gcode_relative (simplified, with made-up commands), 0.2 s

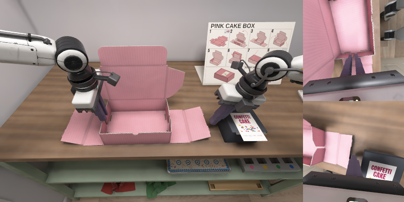R 467 -237 910, 9 21 -97, 4 -98 -21, 0. L 472 178 934, 12 0 -99, -99 -2 -12, 12. Base. Head 0 46. Camera 149 0 1342, 70 0 -72, 0 -100 0

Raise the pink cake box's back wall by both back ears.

T1 G91 G1 X0.4 Y2.4 Z-23.2 A0.4 B0.4 C0.0 S0.0
T2 G91 G1 X0.0 Y0.0 Z0.0 A0.0 B0.0 C0.0 S12.9
